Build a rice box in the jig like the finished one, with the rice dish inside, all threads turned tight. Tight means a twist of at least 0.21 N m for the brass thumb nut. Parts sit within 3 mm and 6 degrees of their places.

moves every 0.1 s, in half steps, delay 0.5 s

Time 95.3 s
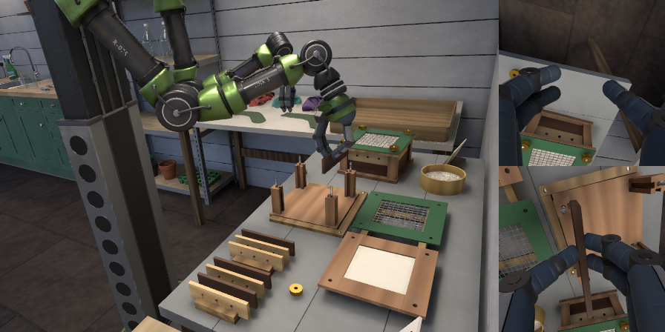C524 R545592465488599506419487558001t500490644i512509646m488509646e453551467 L529591586500600500539500592041t500530645i512471646m488471646e441566569

R497500498
hold
hold
hold
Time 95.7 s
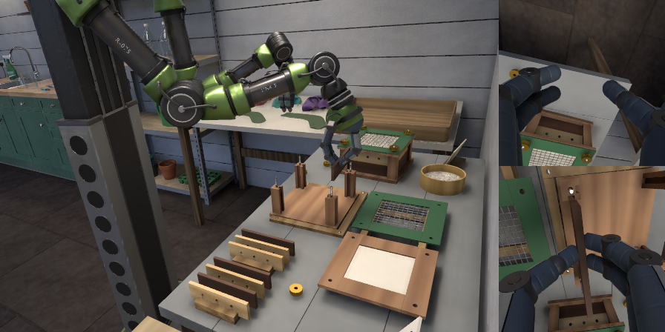C524 R548598467488599506415487552001t500490644i512509646m488509646e454551468 L529591586500600500539500592041t500530645i512471646m488471646e441566569

hold
R497498498
hold
hold
hold
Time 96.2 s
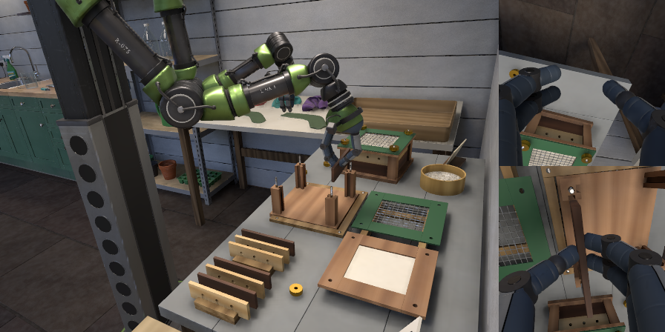C524 R548599467489599506415487552001t500490644i512509646m488509646e454551467 L529591586500600500539500592041t500530645i512471646m488471646e441566569

R498516499500502500500
R498534499500504500500
R498544499
R498542499
R498526499
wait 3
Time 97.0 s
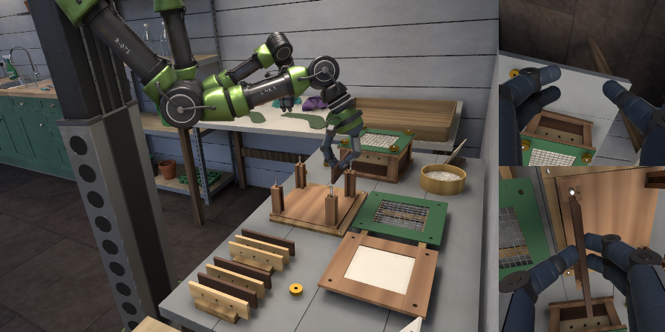C524 R548602467489599506416487553001t500490644i512509646m488509646e453551467 L529591586500600500539500592041t500530645i512471646m488471646e441566569

hold
R496502500
R496504500
R496508500
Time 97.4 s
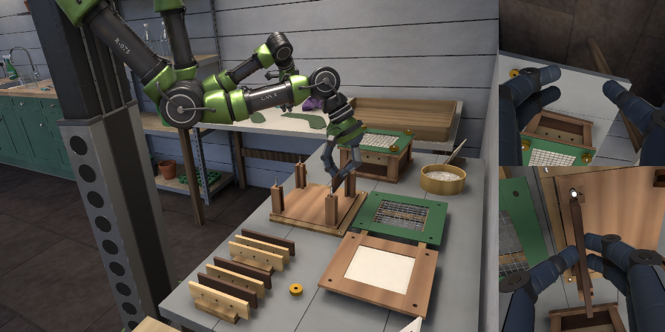C524 R548607466489599506416487553001t500490644i512509646m488509646e453551467 L529591586500600500539500592041t500530645i512471646m488471646e441566569

R497508501
R497508501
R498506499
R498506499
R498508499
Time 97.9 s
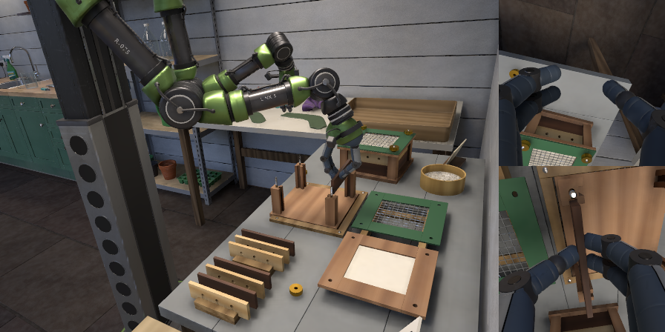C524 R548607467489599506416487553001t500490644i512509646m488509646e453551467 L529591586500600500539500592041t500530645i512471646m488471646e441566569

hold
R497504498i500475486m500477487
hold
hold
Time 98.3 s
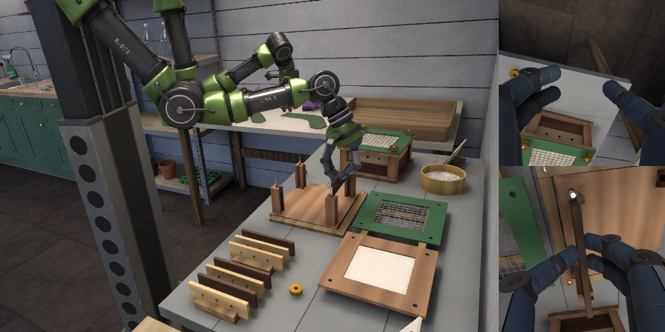C524 R548609467489599506416487553001t500490644i512509646m488509646e453551467 L529591586500600500539500592041t500530645i512471646m488471646e441566569

hold
R497484501
R497474501
R497472501499502502500
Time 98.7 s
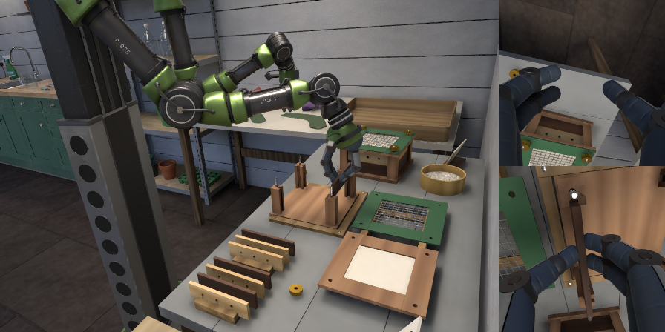C524 R548610467489599506416487553001t500490644i512508646m488509646e453551467 L529591586500600500539500592041t500530645i512471646m488471646e441566569

R498480499
R498488499
hold
hold
hold
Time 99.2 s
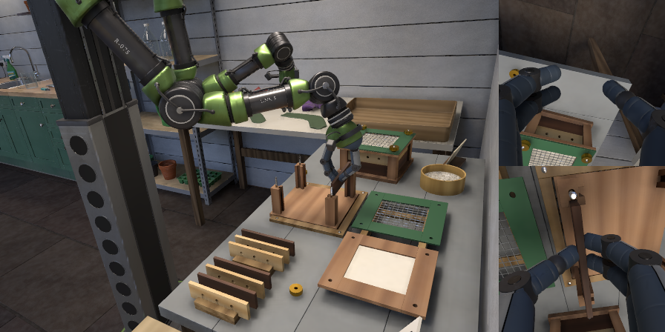C524 R548608467489599506416487553001t500490644i512508646m488509646e453551467 L529591586500600500539500592041t500530645i512471646m488471646e441566569

hold
R498502499
R498506499498498499500
R498508499
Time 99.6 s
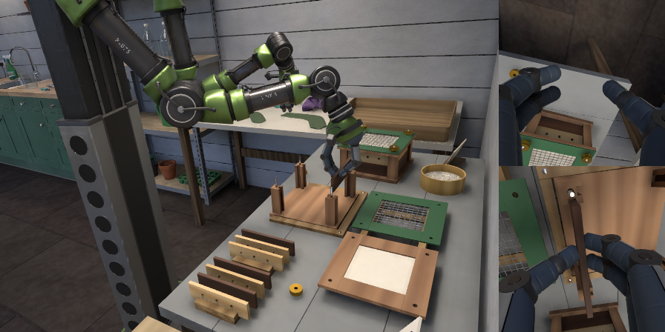C524 R548606467488599506417487554001t500490644i512508646m488509646e454551468 L529591586500600500539500592041t500530645i512471646m488471646e441566569

R496508500
R496508500501500498500
R497508498t500525486m500476487
R498508499
R498506499
R498506499
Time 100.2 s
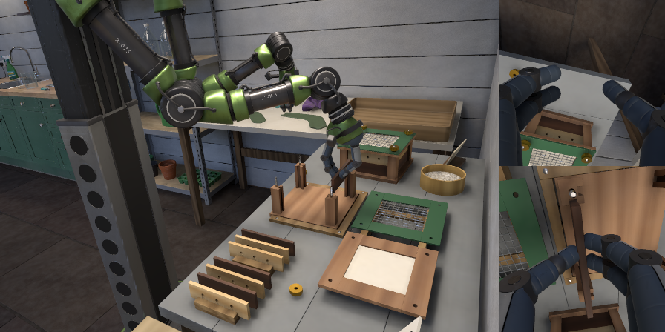C524 R548607467488599505417487554001t500490644i512508646m488509646e453551468 L529591586500600500539500592041t500530645i512471646m488471646e441566569

R498508499
hold
hold
hold
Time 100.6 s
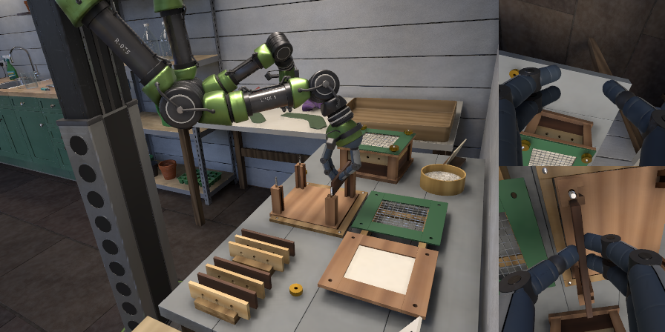C524 R548609467488599506417487554001t500490644i512508646m488509646e453551468 L529591586500600500539500592041t500530645i512471646m488471646e441566569

hold
R496514500
R496530500
R496548500
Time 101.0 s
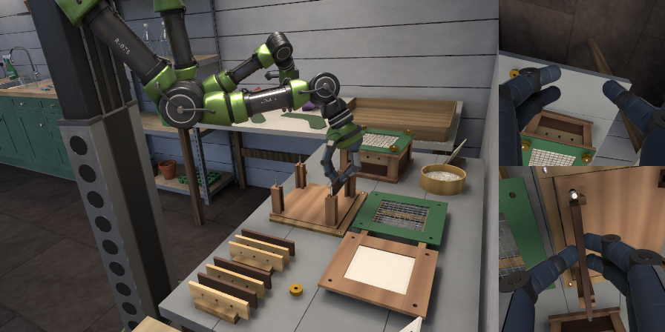C524 R548610467489599506417487554001t500490644i512508646m488509646e453551468 L529591586500600500539500592041t500530645i512471646m488471646e441566569

R498554499
R498558499
R498560499
R496554500
R496544500
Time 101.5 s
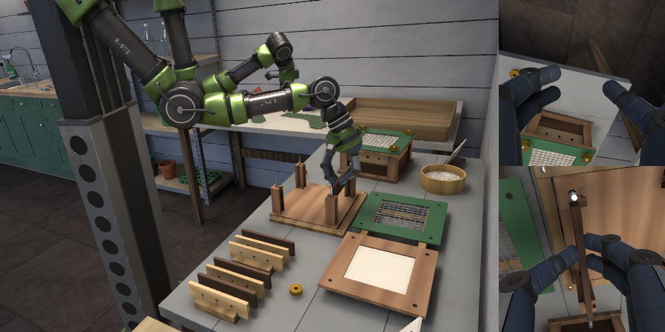C524 R548614467488599506417487554001t500490644i512508646m488509646e453551468 L529591586500600500539500592041t500530645i512471646m488471646e441566569

R497526501
R498512499
hold
hold
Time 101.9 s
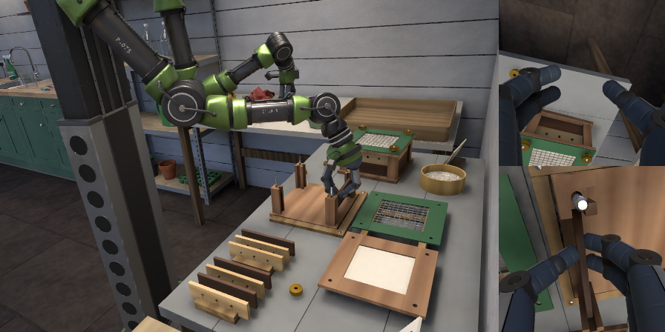C524 R548625467488599506417487554001t500490644i512508646m488509646e455550468 L529591586500600500539500592041t500530645i512471646m488471646e441566569

hold
Rt500513494i500487494m500487494
Rt500499500i500499500m500499500
Rt500499500i500501500m500501500
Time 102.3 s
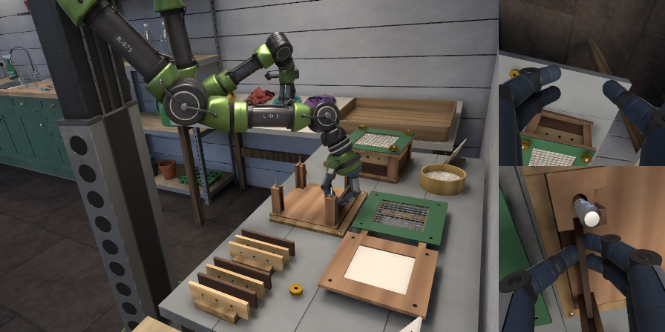C524 R548628467489599506417487554001t500490644i512508646m488509646e456549468 L529591586500600500539500592041t500530645i512471646m488471646e441566569

Rt500498500i500503500m500503500
Rt500498500i500503500m500503500
hold
hold
Rt500499500i500503500m500502500
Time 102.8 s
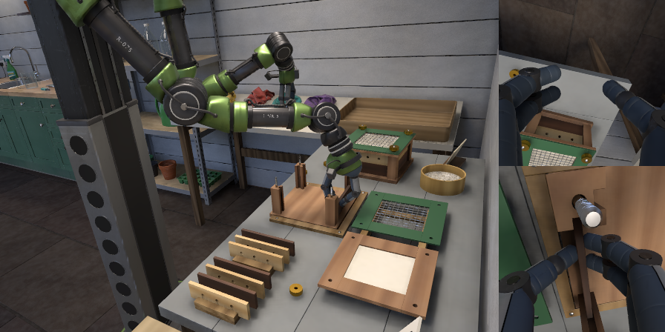C524 R548628467489599506417487554005t500488644i512509647m488510646e456549468 L529591586500600500539500592041t500530645i512471646m488471646e441566569

Rt500499501i500503500m500502500
Rt500498501m500502500
R498486499
R498464499i500501500
R498432499t500499500
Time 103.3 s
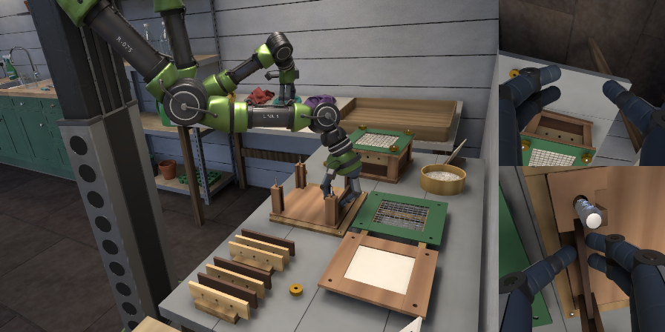C524 R548628467489599506417487554010t500486644i512512647m488513646e456549468 L529591586500600500539500592041t500530645i512471646m488471646e441566569

R496400500
R496380500
R494374499500500500500
R488388493500504500500
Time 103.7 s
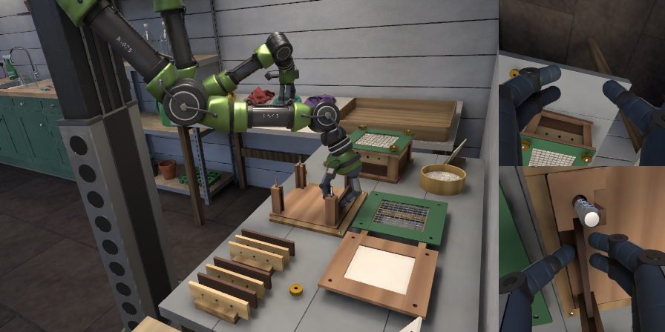C524 R548626467489599506417487554014t500484645i512515647m488515646e455550468 L529591586500600500539500592041t500530645i512471646m488471646e441566569

R477414484500512500500
R459446471500524500500
R441478455500536500500
R420504440500548500500
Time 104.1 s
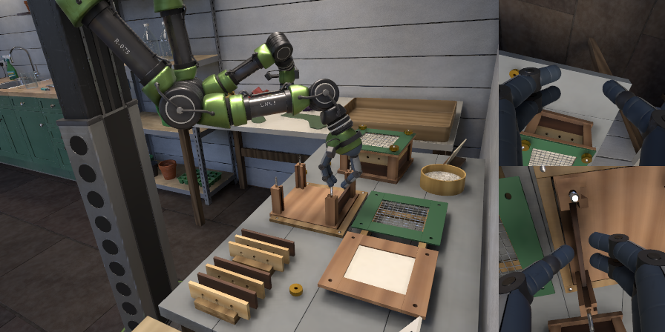C524 R548608467489599506417488554015t500483645i512515647m488515646e453551468 L529591586500600500539500592041t500530645i512471646m488471646e441566569

R402522427500558500500
R388532418498566499500
R384536414498570499500
R384536414498572499500
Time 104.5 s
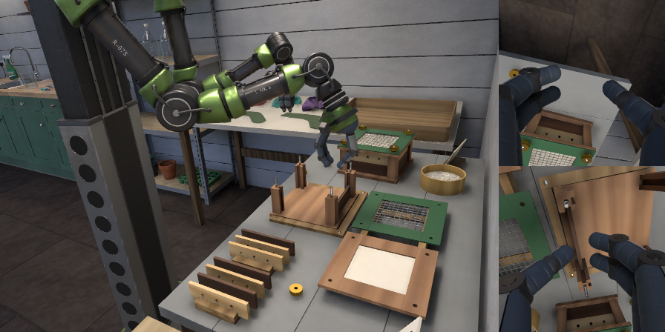C524 R543597463491599507423488563015t500483645i512515647m488515646e449554466 L529591586500600500539500592041t500530645i512471646m488471646e441566569

R384536414498572499500
R384536414497572501500
R383536415497570501500
R383536415497570501500
